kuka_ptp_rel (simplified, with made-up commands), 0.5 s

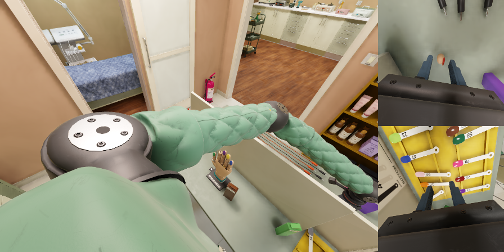R joints 56 65 -91 127 -122 74 -21, 517 -296 953, 0 0 -100, -100 3 0, 38. L joints 74 0 -112 62 85 -63 134, 809 -184 858, -1 0 -100, 93 -37 -1, 38. Torso joints 917. Base. Head 53 46. Camera 114 57 1677, 41 56 -72, 80 -60 -1

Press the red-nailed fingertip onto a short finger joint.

L: PTP_REL {A1 -1.54, A2 -0.70, A3 -0.03, A4 -2.18, A5 -0.54, A6 0.69, A7 -1.01}
